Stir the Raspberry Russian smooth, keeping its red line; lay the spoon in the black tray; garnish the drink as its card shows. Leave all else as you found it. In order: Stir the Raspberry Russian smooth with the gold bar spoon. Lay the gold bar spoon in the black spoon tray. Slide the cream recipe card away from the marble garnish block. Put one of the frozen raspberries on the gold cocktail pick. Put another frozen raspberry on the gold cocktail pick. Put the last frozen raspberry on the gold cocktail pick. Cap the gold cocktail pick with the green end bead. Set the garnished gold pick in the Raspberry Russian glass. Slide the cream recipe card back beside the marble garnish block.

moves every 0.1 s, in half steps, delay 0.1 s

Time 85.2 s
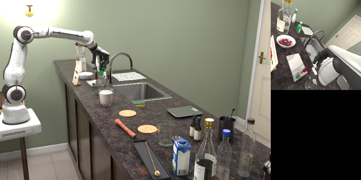C517 R439626793502600505552495585044t521534676i534598678m509599677r486557593l470555584e340553700

R515480487
R505490493
hold
hold
Ri500501500
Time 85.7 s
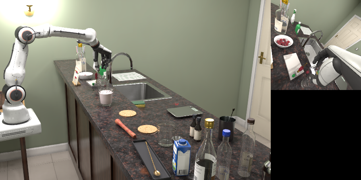C517 R442623791502600505552495585044t521534676i534598678m509599677r486557593l470555584e342554701

Rt500495501i499508502m500495497
Rt500480503i496523504m498477481
Rt500464501i495538501m499468458
Rt500461498i491533497m500475446
Rt501473497i492524495m502487457
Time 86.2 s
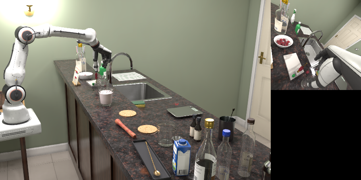C517 R442623791502600505552495585074t521505679i529632681m507568642r486557593l470555584e341554701

Rt500486497i494511497
Rm501498491
Rm500501494
Rt500507502i500498501
R501498498500496500500t500513501i500493501
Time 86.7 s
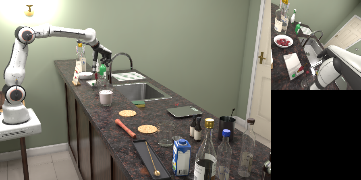C517 R442623791502600505552495585097t521486676i522646677m509562606r486557593l470555584e341554701

R504500502501492503500t500515501i500488501
R507502503500486504500t500510499i500488500
R508504501500480504500t500510500i500488500
R508502501502478505500t500513500i500488500
R508502501502478505500t500514500i500487500
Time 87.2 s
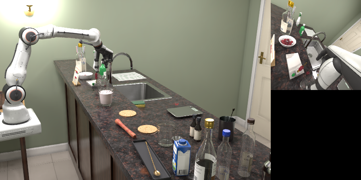C517 R444624792498600505541496591069t522505677i522628678m509562606r486557593l470555584e346555703

R510502502502478505500t500511500i500488500
R509502504501478507500t500510500i500488500
R509502504501480507500t500510500i500488500
R508504501502480505500t500509500i500488500
R508502501502478505500t500509500i500488500
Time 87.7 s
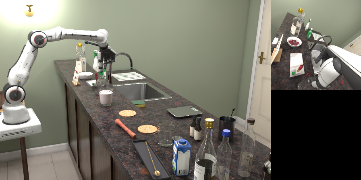C517 R446625794492600505522497598040t522524677i522607678m509562606r486557593l470555584e357560707

R507502503502478505500t500509500i499490500
R509504504499480506500t500510500i499495500
R509504504499480506500t500502499i500496499m500500499
R509504504501478507500t501513497i502484496m500500497r500501497l500501498
R507504503502478505500t500502500i500499500m500500501r500500501l500500501
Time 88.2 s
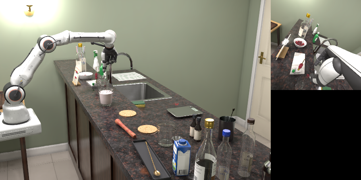C517 R448626795487599503501497600022t522535676i522595678m509562605r486557593l470555584e369568712

R507502503502480505500t501509498i501493498m500500499r500500499l500500499
R507502503501478507500t499496502i498507502m500500502r500500502l500500501
R509504504499478506500m500500501r500500501
R509504504499480506500
R505504504500484504500t500499500
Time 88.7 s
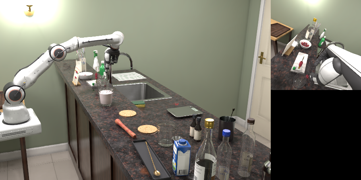C517 R451627796481598501480495598019t521538677i521594678m509562606r486557594l469556584e382582718

R504504502500486504500
R502504501500488504500
R500512500500490504500
R496526498501492503500
R496534498499494502500
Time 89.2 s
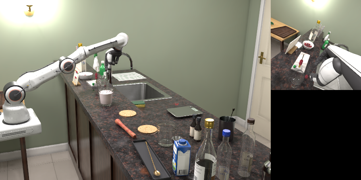C517 R453630798478598499468494595019t521538677i521595678m509562606r486557594l469556584e394604724

R495536498i501500500m499500500
R495538496
R495534496
R497534497
R497532497
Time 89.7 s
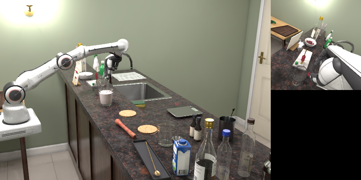C517 R452640797477597498467494594019t521538677i523595678m508562606r486557594l469556584e391597723

R497534497
R497532497
R497528497
R499520497
R499514497
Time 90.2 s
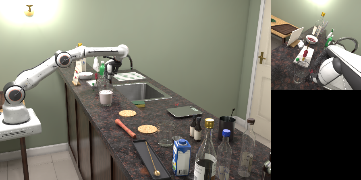C517 R452649797478597499467494594019t521538677i523595678m508562606r486557594l469556584e389593722

hold
hold
hold
Rm499500500
hold
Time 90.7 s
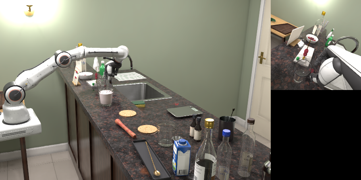C517 R452650797478598499467494594019t521538677i523595678m508562606r486557594l469556584e389593722

hold
R496504500502500501500
R492510503t500508498i501493498m499500498r500500499l501500499
R492516503502498501500t500502500i501498500m499500500r499500500l501500500
R496520500503498499500t501507499i502494499m499500499r500500499l500500499
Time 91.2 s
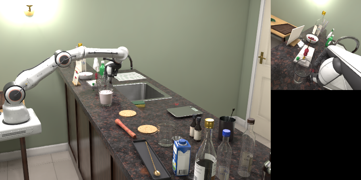C517 R451652798477597500467493594013t522542676i524590677m507562605r486557594l470556584e389593722

R499522497t501516496i503485496m499500496r500500496l500501497
R499514497t500498501i500502501m499500500r500500501l500500501
Ri498508502m498500502r500500502
Rt499490502i497510502
Rt499490502i499503500
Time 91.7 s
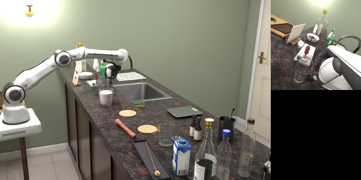C517 R450655798478597500467492594009t522547675i525591678m505562606r486557594l470556585e389592722

Rt499489502i501501500m499500500
Rt499496502i501499500
Rt499501501i501498500
Rt499502501
Rt499502500i501499500m499500500
